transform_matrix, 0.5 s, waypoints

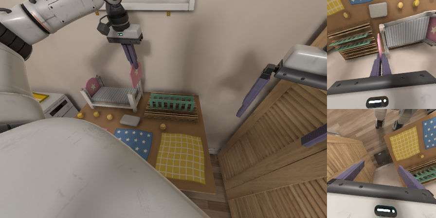R 431 -61 253, 0 1 -100, 0 100 1, 128. L 460 486 245, 24 11 -97, -44 90 -1, 5. Base. Head 38 45. Camera 134 50 476, 55 43 -71, 62 -79 0
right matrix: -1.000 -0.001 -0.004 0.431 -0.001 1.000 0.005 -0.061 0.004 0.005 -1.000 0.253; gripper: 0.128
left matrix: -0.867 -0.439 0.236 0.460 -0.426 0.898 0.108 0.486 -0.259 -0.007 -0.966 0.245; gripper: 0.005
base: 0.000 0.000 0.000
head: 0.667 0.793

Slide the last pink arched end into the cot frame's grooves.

right matrix: -1.000 0.000 -0.001 0.431 0.000 1.000 0.001 -0.061 0.001 0.001 -1.000 0.253
left matrix: -0.818 -0.532 0.218 0.452 -0.514 0.847 0.138 0.505 -0.258 0.001 -0.966 0.227; gripper: 0.000
